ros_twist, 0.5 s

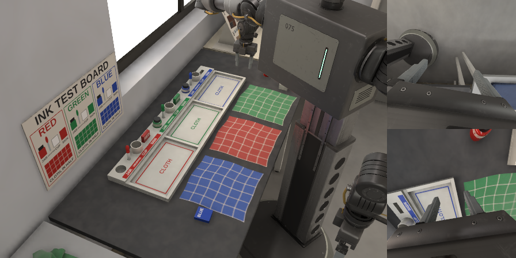R -199 -588 109, 0 1 -100, -51 86 1, 58. L 328 401 222, 0 0 -100, 94 33 0, 110. Base. Camera 955 609 1075, -44 -62 -65, -82 57 0

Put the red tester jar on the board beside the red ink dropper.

right_twist: {linear: {x: -0.183, y: 0.025, z: -0.008}, angular: {x: 0.00, y: 0.00, z: 0.00}}
right_gripper: {position: 0.058}
left_twist: {linear: {x: 0.000, y: 0.000, z: 0.000}, angular: {x: 0.00, y: 0.00, z: 0.00}}
left_gripper: {position: 0.110}
cmd_vel: {linear: {x: 0.000, y: 0.000}, angular: {z: 0.000}}
